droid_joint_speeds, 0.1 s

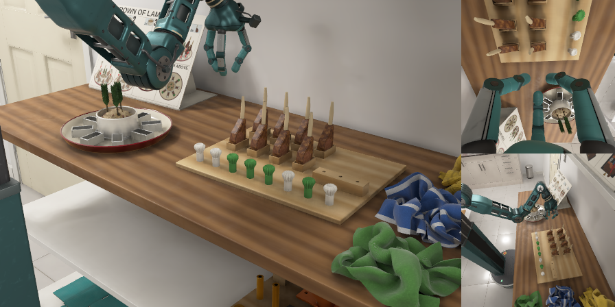R joints -12 41 99 -26 -107 -155, 572 53 1070, -2 -1 -100, -87 49 1, 32, tips 0 -24 152, 21 12 153, -21 12 152. Torso joints 723. Base. Camera -402 -833 1415, 68 61 -40, 66 -75 -1

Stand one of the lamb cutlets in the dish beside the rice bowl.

[0.23, -0.12, -0.35, 0.03, 0.41, 0.22, 0.79, 0.000, 0.000, 0.000, 0.000, 0.000, 0.000, 0.000, 0.000, 0.000, 0.000, 0.000, 0.000, 0.00]
